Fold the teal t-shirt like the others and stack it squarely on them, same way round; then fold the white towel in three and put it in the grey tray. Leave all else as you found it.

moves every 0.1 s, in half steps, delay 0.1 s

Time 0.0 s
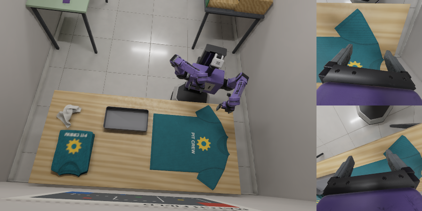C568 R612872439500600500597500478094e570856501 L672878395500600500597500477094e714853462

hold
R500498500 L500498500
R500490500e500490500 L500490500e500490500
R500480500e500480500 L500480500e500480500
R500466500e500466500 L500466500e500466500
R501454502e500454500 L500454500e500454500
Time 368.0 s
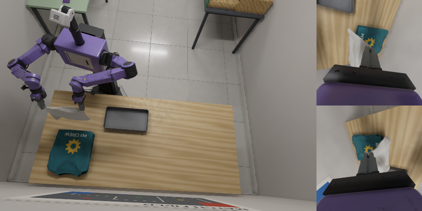C568 R328832372498589454503546588004e273822445 L395832369499588453497453412004e476772418

R500582493522500499500e512532496 L501580492520500500500
R499582496522500499500e512530496 L499582496520500500500
R500580503519500499500e510528497 L500580503520500500500
R501578512517500500500e505532504 L500578510519500499500
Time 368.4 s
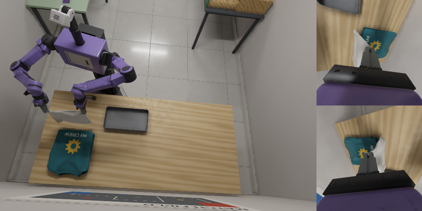C568 R328844370499593464503536593004e275827444 L395844368499593463497463407004e474776413

R500574527517500500500 L502574526517500500500
R501570542514500499500 L502570540514502499500
R501566552514500499500 L501566552514500499500
R501564556514500499500e483524525 L501564556513500501500
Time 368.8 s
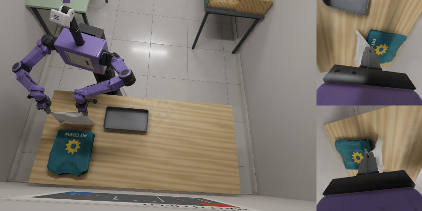C568 R328856373499596472503528596004e274832446 L395856370499596472497472404004e473780409

R502560558514500499500e485522523 L502562558513500501500
R501560559514500499500e484524526 L502560560513500501500
R502558560513500501500e483522527 L502558560512500499500
R503558562513500501500e482522530 L503556562512500499500
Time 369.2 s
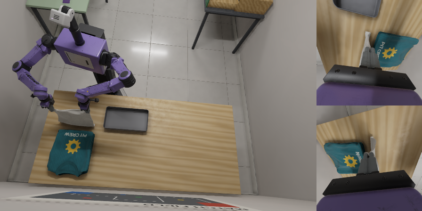C568 R329866382499598479504521598004e272835450 L396866379499598479496478402004e473782408

R502556563512500499500e486520528 L502556563512500499500
R502556563512500499500e485520531 L502556563513500501500
R502556560512500499500e485522531 L502556563513500501500
R502556560512500499500e486524532 L502556560512500499500
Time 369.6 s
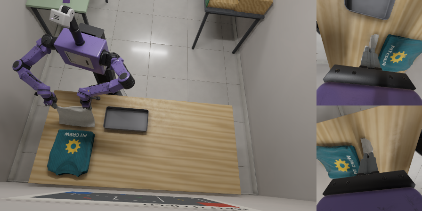C568 R329875391499599485504515599004e269839455 L396875389499599484497484401004e471784406

R501558559512500499500 L502556560512500499500
R502558560512500499500 L502556558510500500500
R502558560512500499500 L502558560510500500500
R502558560510500500500 L502558560510500500500e483528480
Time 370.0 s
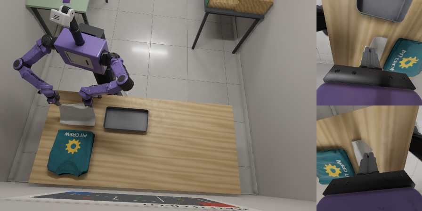C568 R329884400500600490504510599004e267843460 L396884398500600490497490401004e469787403

R502556560510500500500 L502558560510500500500e482530479
R502556560 L502556560e480532480
R502556560507500500500 L502556560507500500500
R501554559507500500500 L502554560
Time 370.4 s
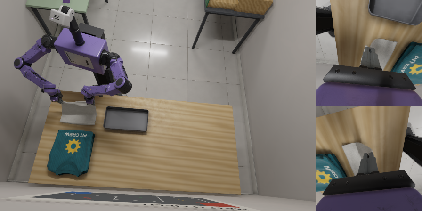C568 R330893410500600495504505600004e265845465 L397893407500600495497495400004e466791400

R501552556507500500500e493522538 L502550558507500500500
R502546550507500500500 L502546550
R502538540 L502536540506500501500
R502528530504500499500 L502528530
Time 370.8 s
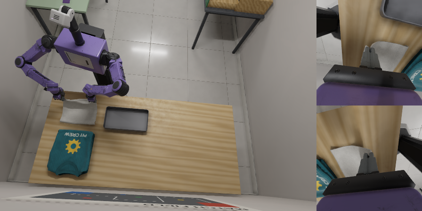C568 R330901418500600498504502600004e264849471 L397901416500600498497498400004e461796397

R501516519 L501516519
R500508510503500500500
hold
hold
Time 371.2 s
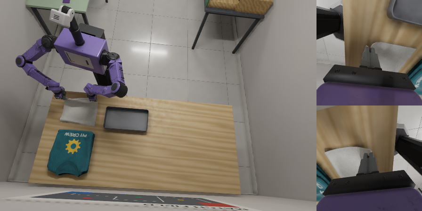C568 R330904422500600500504500600004e263850473 L397904419500600499497499400004e459798396

hold
hold
L500500500
hold
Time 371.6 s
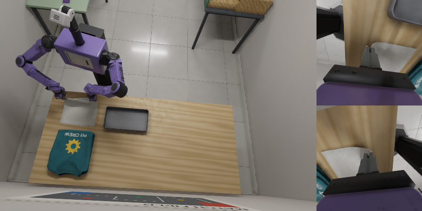C568 R330904422500600500504500600004e263850473 L397904420500600499497499400004e459798396

R499500498 L499502498504500499500
R498502494 L499502496507500500500
R497504490 L497504490513500501500
R495506484 L498506484517500500500e521516502
R495508479 L496510478524500500500
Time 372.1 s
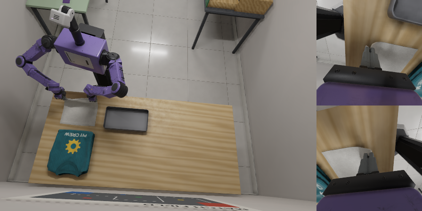C568 R330905421500600500504499600004e264850473 L397905419500600503497503400004e460798396

R494512475 L497512475532500499500
R494518472 L496516471534500500500
R493524470e511516495 L495522469537500500500
R493528470 L495526469534500500500
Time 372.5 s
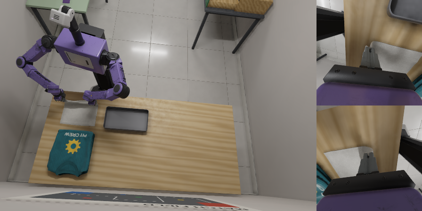C568 R329907417500600501504499600004e264850471 L396907415501598519497519402004e463802396

R494532472 L495530469534500500500
R496536474 L496532471534500500500
R494540475 L496536471534500500500
R495542476 L497538472533500501500
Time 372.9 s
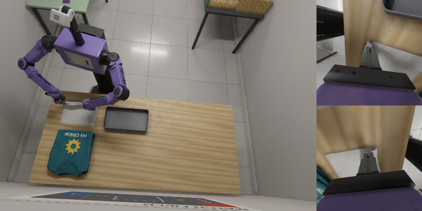C568 R328911414500600501504499600004e267853470 L396911411501594535497535406004e462809395

R499542478e516520498 L498538477529500499500
R499538481 L499534481524500500500
R501532487 L499528486519500499500
R500522490 L500520490513500501500
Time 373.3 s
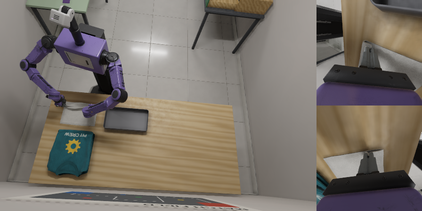C568 R328918410500600501504499600004e269855469 L395917406502586551497551414004e459817394

hold
hold
R500502500
hold
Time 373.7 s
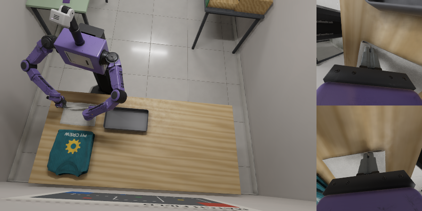C568 R328920409500600500504500600004e270857469 L395919405502584554497554416004e457820394

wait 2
R500500500500500500540 L500500500500500500524
R500500500500500500540
R500500500500500500540
R500500500500500500513
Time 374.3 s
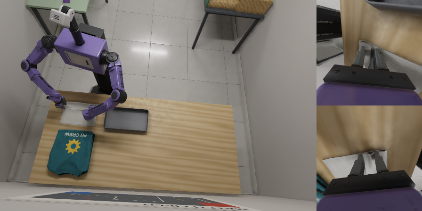C568 R328921409500600500504500600033e270857469 L395919405502584554497554416028e457820394

hold
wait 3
L500500497497500500500
R502502499 L500500493493500500500
R500502497 L499498486487500499500
